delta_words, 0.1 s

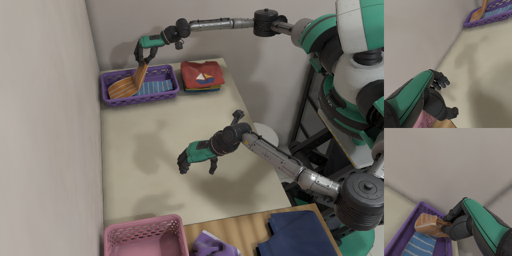R -209 855 1273, -42 90 -6, -89 -43 -13, 0, tips 16 34 125, 24 47 124, 3 48 126, -13 47 122, -28 49 110. L 23 868 726, 0 100 0, 95 0 -32, 60, tips 15 -9 124, 21 -85 125, 4 -84 126, -12 -85 122, -27 -87 109. Base. Camera 1772, 0 69 72, 100 0 0

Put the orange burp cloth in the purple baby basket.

R right 17 down 17 away 3 ccw 1 tipright 3t501525491i495489495m502493496r500501500l500500500 L right 0 close 1t500500500i500499500m500500500r500500500l499500501
